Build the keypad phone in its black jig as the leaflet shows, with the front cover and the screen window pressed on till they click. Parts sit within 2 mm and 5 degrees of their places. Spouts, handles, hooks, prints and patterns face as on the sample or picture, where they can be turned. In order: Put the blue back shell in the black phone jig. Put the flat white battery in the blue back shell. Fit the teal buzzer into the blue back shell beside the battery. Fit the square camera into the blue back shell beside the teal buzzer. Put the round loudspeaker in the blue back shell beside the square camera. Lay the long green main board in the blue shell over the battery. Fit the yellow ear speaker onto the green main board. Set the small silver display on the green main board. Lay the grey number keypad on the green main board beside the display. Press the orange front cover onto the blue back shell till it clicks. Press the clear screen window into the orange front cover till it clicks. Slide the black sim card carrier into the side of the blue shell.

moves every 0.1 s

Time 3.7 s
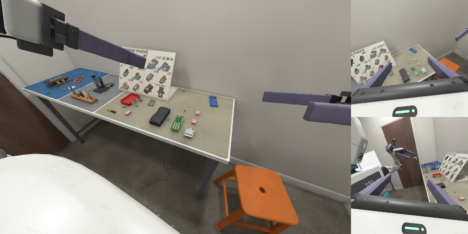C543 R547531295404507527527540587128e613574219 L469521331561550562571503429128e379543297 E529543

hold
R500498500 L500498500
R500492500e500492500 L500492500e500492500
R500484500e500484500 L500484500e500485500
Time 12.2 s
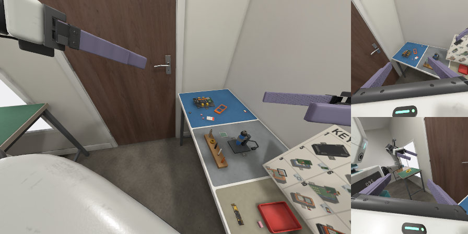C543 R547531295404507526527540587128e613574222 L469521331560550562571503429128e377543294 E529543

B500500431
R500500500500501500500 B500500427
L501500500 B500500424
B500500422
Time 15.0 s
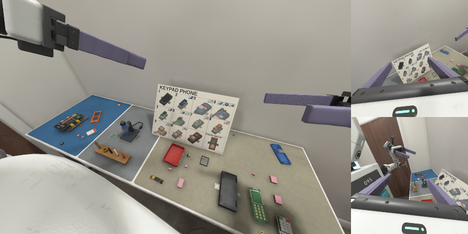C543 R549533296405513528531540587122e613573219 L469521331561550562571503429128e379544297 E529543

R514515506495504480500
R515516507493506475460
R516518507493508472471
R517519507494509471500
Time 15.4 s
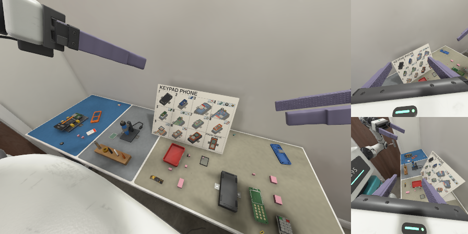C543 R556541299421551533553531579080e619559221 L469521331560550562571503429128e379544297 E529543

R518519507494510471500
R519520508494511472500
R520521509495511473500
R521524509495512473500
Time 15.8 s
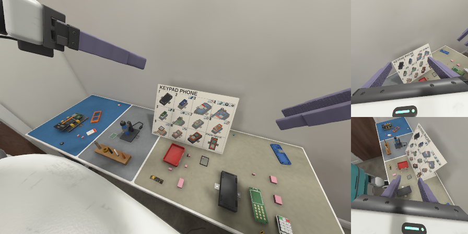C543 R565550302456581538575510566061e620545225 L469521331560550562571503429128e379544297 E529543

R523526510496513473500
R528530512497515474500
R532534514498516476500e498491506
R536539515500516481500e500496500
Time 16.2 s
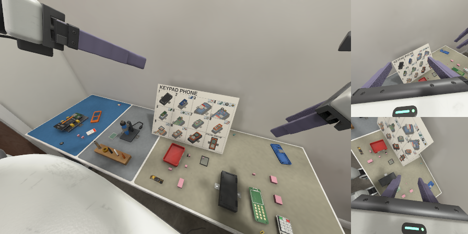C543 R576562307494592539586485549061e619539229 L469521331560550562571503429128e379544297 E529543

R539541516501516487500e502505495
R540541517501515494500
R539542517502514500500
R539542517502512506500
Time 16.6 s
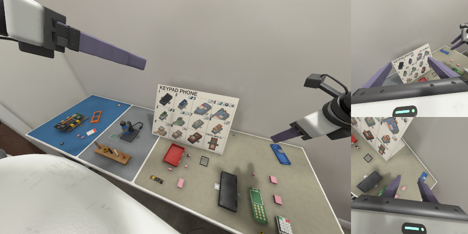C543 R596583315513591539593475526061e620544227 L469521331561550562571503429128e379544298 E529543

R539540517502511510500
R539539516502510511500
R539539516502510512500
R539539517503510511500
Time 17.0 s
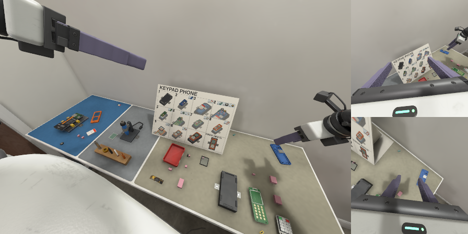C543 R614601322504592539599491510061e620552223 L469521331561550562571503429128e379544298 E529543

R539539518503511510500
R539539518502511507500
R537539518502510505500
R533536516502509502500
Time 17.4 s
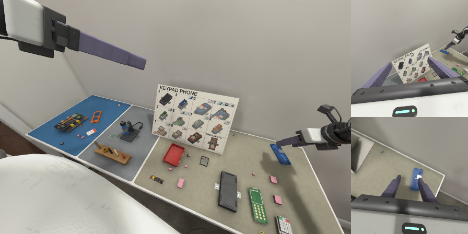C543 R631619330501591540600501494061e616558228 L469521331560550562571503429128e379544298 E529543

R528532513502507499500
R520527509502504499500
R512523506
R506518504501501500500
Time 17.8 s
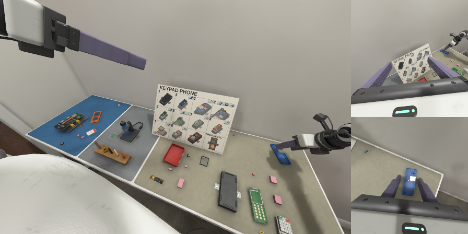C543 R638630333504591542599501489061e612562234 L469521331560550562571503429128e379544298 E529543

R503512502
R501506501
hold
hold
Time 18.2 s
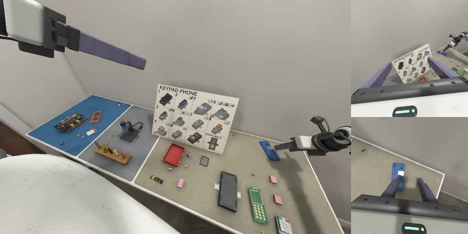C543 R639633333504591542599500489061e611563235 L469521331560550562571503429128e379544298 E529543

hold
hold
R500495500
R500491500
R498488501
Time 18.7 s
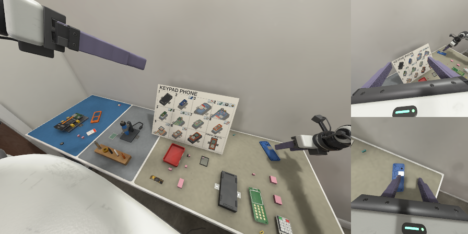C543 R639631333504591542599500489061e611562234 L469521331561550562571503429128e379544298 E529543

R496488502
R494495503500499500500
R493503502500498500500
R492507503500497500500
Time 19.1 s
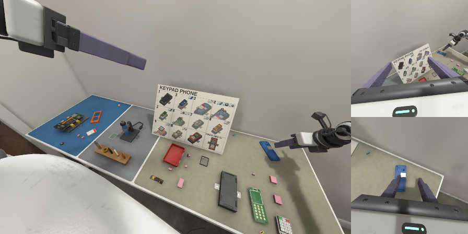C543 R637628334504591542600500490061e611562234 L469521331561550562571503429128e379544298 E529543

R493507503500497500500
R495508502
R498509501
hold
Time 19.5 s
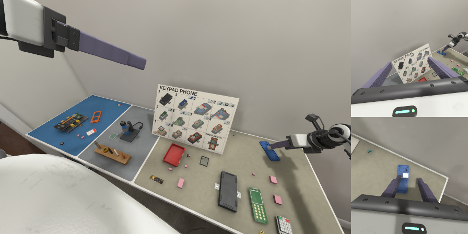C543 R634632335503591542600500493061e610563236 L469521331561550562571503429128e379544298 E529543

R500501500
hold
R500500500
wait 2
R500495500
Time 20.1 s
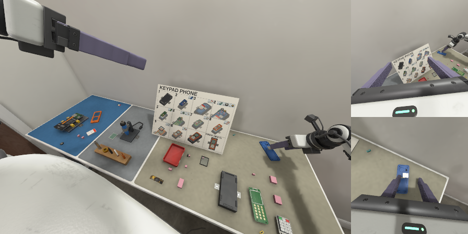C543 R634632335503591542600500493061e610563236 L469521331561550562571503429128e379544298 E529543

R499490500
R497487500
R495489501500499499500
R491496502500497500500
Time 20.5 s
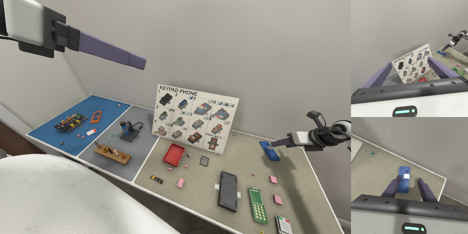C543 R633627336503590542600499494061e611562235 L469521331561550562571503429128e379544298 E529543

R488504501499496500500
R488508501500495500500
R489508502500496500500
R493508501500498500500
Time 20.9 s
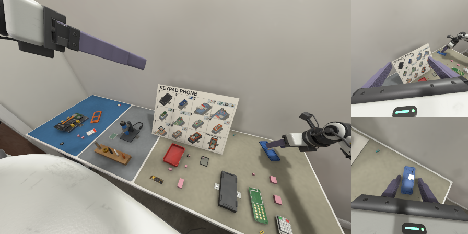C543 R627630336500591542600499500061e611563235 L469521331561550562571503429128e379544298 E529543

R496509501
R499506500
hold
hold
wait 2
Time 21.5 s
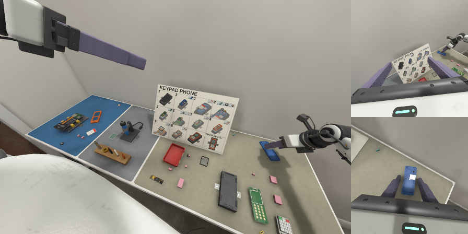C543 R627632336500591542600499501061e610564235 L469521331561550562571503429128e379544298 E529543

R501506501
R501511503
R501515504500501501500
R501515504
